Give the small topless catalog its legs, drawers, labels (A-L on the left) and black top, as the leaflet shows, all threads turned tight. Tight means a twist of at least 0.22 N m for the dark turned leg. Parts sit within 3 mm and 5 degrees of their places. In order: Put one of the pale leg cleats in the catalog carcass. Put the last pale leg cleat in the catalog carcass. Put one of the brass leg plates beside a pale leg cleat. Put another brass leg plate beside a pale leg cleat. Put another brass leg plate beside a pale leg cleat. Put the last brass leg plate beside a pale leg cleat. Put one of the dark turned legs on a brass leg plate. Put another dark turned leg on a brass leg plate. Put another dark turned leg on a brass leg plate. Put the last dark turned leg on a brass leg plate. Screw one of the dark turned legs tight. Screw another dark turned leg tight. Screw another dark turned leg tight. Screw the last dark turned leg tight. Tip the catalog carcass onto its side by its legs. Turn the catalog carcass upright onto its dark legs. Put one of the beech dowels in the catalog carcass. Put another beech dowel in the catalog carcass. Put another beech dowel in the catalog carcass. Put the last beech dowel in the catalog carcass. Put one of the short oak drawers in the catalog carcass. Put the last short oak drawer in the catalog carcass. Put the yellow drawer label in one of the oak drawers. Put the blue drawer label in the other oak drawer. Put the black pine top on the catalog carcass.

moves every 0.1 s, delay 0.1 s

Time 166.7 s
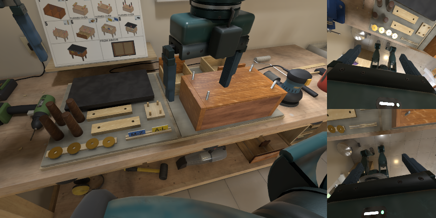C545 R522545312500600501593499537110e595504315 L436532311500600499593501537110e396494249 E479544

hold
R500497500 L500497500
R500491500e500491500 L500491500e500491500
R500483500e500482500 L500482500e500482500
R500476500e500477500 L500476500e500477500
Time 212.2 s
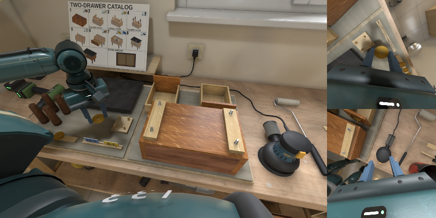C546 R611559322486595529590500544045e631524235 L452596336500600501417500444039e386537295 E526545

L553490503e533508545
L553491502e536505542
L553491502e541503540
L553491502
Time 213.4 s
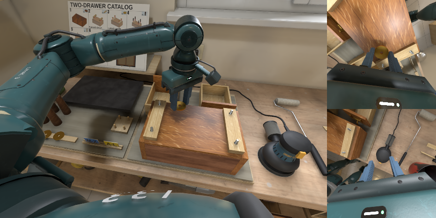C546 R611559322486595529590500544045e631524235 L521584339500600499418500443039e443542337 E526545

L553491502
L553490502
L552491502
L550494502
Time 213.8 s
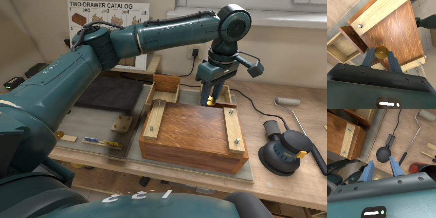C546 R610558322486595529590500544045e631524235 L543579340500600499418500443039e466537337 E526545

L543502502
L535510502
L523519502
L513523501
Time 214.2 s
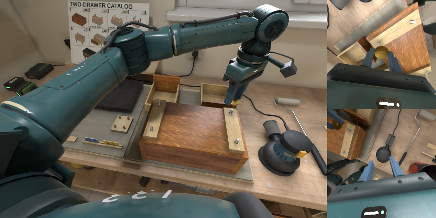C546 R611558322486595529590500544045e631524235 L560581341500600499418500443039e485536332 E526545

L505519501500500499500
L501511501
hold
L500501500
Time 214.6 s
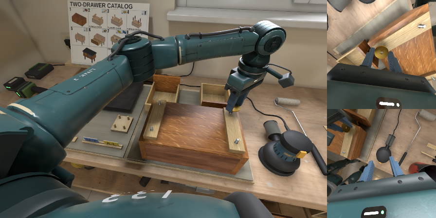C546 R611558322486595529590500544045e631524235 L563588341501600499418501443039e488540331 E526545

L500500500
hold
hold
L500500500
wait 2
L500502500
L499504500
L499505501
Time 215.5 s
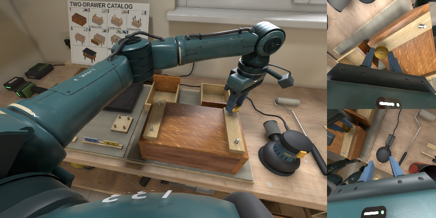C546 R611558322486595529590500544045e631524235 L563588341501600499418501443039e488541331 E526545

L500505501
L500506500e499500500
L500507499e499501500
L500507500e499501500
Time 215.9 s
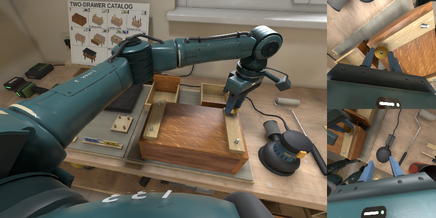C546 R610558322486595529590500544045e631524235 L563591341501600499418501443039e488542331 E526545

L500508500
L500505501
L500504500
hold
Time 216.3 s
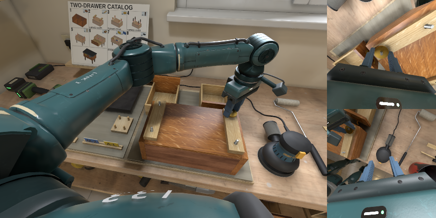C546 R611559322486595528590500544045e631524235 L563595341501600499418501443039e487543331 E526545

hold
hold
L500500500499500500513
hold
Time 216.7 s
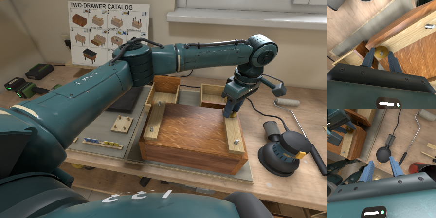C546 R611559322486595529590500544045e631524235 L563595341501600499418501443040e487544331 E526545

L500500500500500500500
hold
L500495500
L499486500
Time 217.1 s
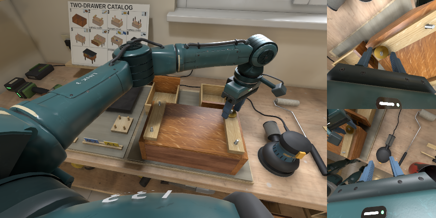C546 R611559322486595529590500544045e631524235 L563595341501600499418500443052e488544331 E526545

L496477500
L491471500
L484471500
L475475500
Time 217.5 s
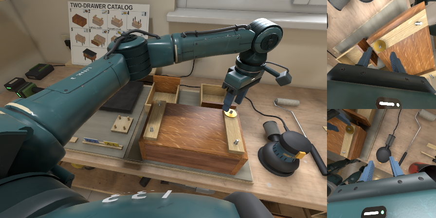C546 R611559322486595529590500544045e631524235 L560585341502600499418501443052e486540332 E526545

L466484500
L459492499
L453500499e453502511
L449506500e448503508
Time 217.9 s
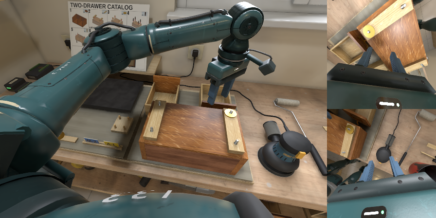C546 R611559322486595529590500544045e631524235 L545579341502600499418501443052e473538336 E526545

L446510500
L444513499
L444513499
L444513499
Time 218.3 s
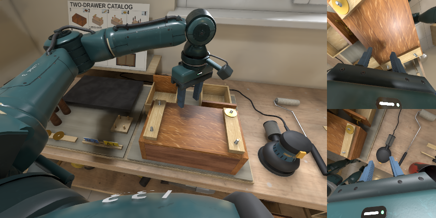C546 R611558322486595529590500544045e631524235 L522582340502600500418501443052e450540338 E526545

L444512499
L444512499
L445513500
L445512500e448499473
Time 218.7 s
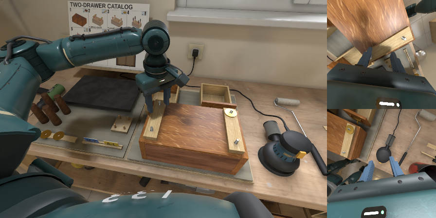C546 R611558322486595529590500544045e631524235 L501587340502600500418501443052e426543332 E526545

L445512499e450494469
L444512499e451495464
L444512499
L445511500
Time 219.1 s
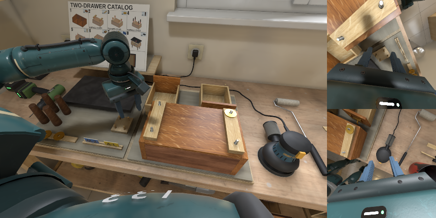C546 R611559322486595528590500544045e631524235 L474593340502600500418501443052e404542318 E526545

L445512499
L445512499
L445512499
L445512500501500500500
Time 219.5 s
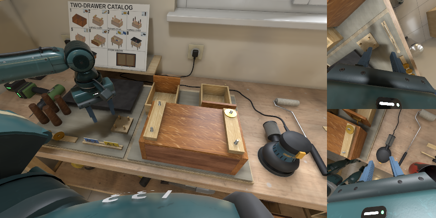C546 R611559322486595529590500544045e631524235 L450598339501600500417501444052e389539300 E526545

L444512499
L444512499e488490464
L445512499e491494468
L445512500e494493473
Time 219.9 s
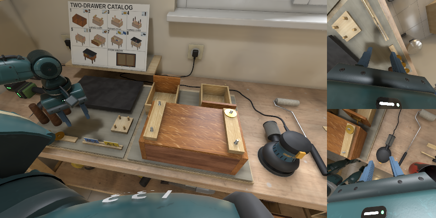C546 R611559322486595529590500544045e631524235 L427603339501600501417501444052e381533282 E526545

L449514500e496493479
L455519499
L465524500
L475529500
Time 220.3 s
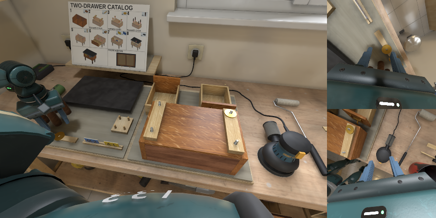C546 R611559322486595529590500544045e631524235 L408609339501600501417501444052e379531273 E526545

L486526500
L494516500
L499507500
L501503500
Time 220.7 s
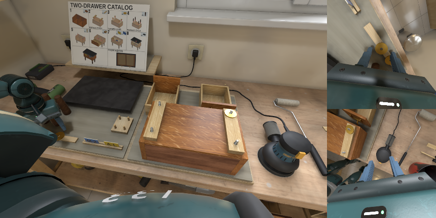C546 R611559322486595529590500544045e632524235 L401620339501600501417501444052e380531274 E526545

hold
hold
L500500500
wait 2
L500506500
L500512500
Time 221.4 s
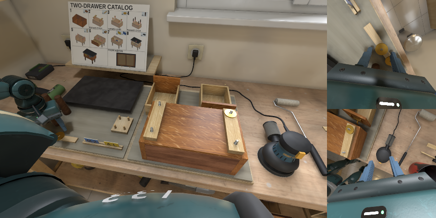C546 R611559322486595529590500544045e631524235 L401620339501600501417501444052e380531275 E526545

L499513500
L499510500
L500506500
hold
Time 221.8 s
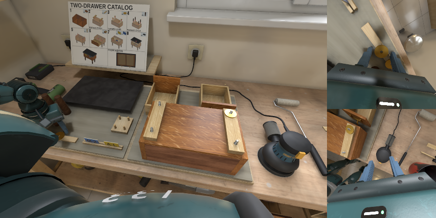C546 R611559322486595529590500544045e631524235 L401625339501600501417501444052e380532277 E526545

hold
L500500500500500501460
L500500500500500501460
L501500500500500500460
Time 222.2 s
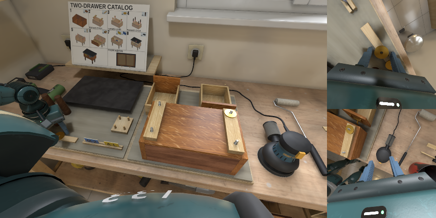C546 R611559322486595529590500544045e631524235 L401626339500600501417501444047e380532277 E526545

L500500500500500500460
L500500500
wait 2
L501491500
L502481499
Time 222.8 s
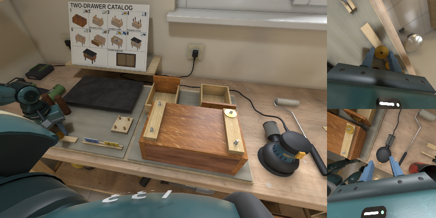C546 R611559322486595529590500544045e631524235 L401626339500600501417500444039e380532277 E526545

L506472499
L511467498e498500488
L519466497
L526468495
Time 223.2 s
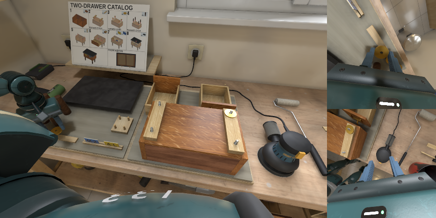C546 R611559322486595529590500544045e631524235 L403615339500600501417500444039e379531273 E526545

L533473494
L538478493
L545482493
L550485492
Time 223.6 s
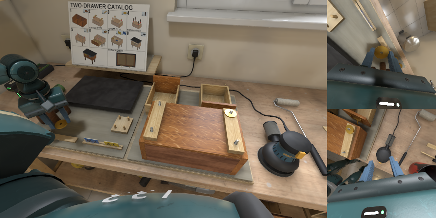C546 R611559322486595529590500544045e631524235 L416603336499600501417500444039e379530272 E526545

L552487491
L553488490
L553488491
L553488491
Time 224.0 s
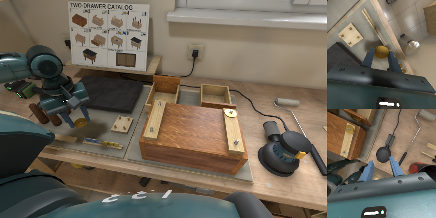C546 R611559322486595529590500544045e631524235 L438597332500600501417500444039e382533283 E526545

L553488491
L553488491
L553488491
L553488491e538509548
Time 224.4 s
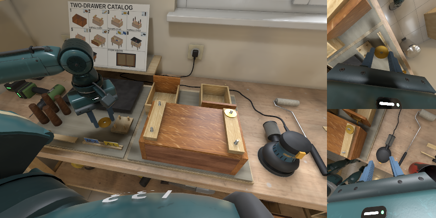C546 R611559322486595529590500544045e631524235 L458592329500600501417500444039e390539302 E526545

L553488491e544504546
L553487491
L553488490
L553488491
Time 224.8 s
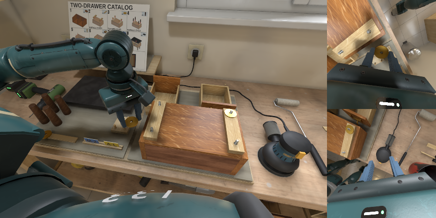C546 R611559322486595529590500544045e631524235 L481587325500600501417501444039e409542322 E526545

L553488491
L554487490
L553488490e559489516
Re500500500 L553488491e554479510
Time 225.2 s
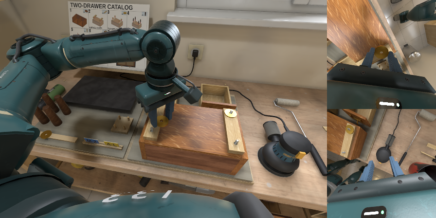C546 R611559322486595529590500544045e631524235 L503582321500600500418500443039e434542335 E526545

L553487491e552479506
L553487491e555487501
L552490491e553492497
L550494491e548494494
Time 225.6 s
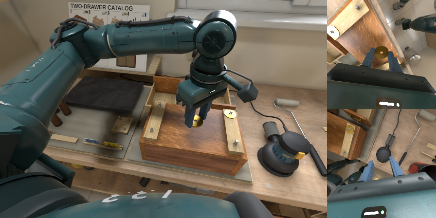C546 R611560322486595529590500544045e631524235 L526577317500600500417500444039e458536338 E526545

L546498492e542496492
L541505493500500499500e536499491
L534514494
L526522496
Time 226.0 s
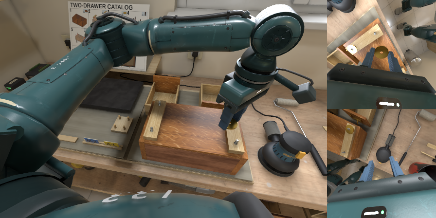C546 R611559322486595529590500544045e631524235 L549575313500600499417500444039e477533335 E526545

L516528498
L509529499
L504521500
L501511500
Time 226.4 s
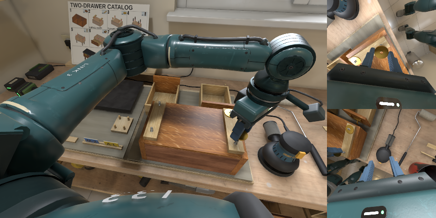C546 R611559322486595529590500544045e631524235 L557586312501600499417500444039e484538332 E526545

L500504500
hold
L500501500
hold
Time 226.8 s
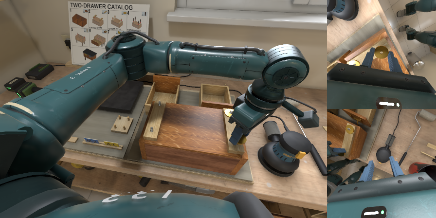C546 R611559322486595529590500544045e631524235 L557589312501600499417500444039e485540332 E526545

hold
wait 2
L500501500
L500503499499500500500
L499504499
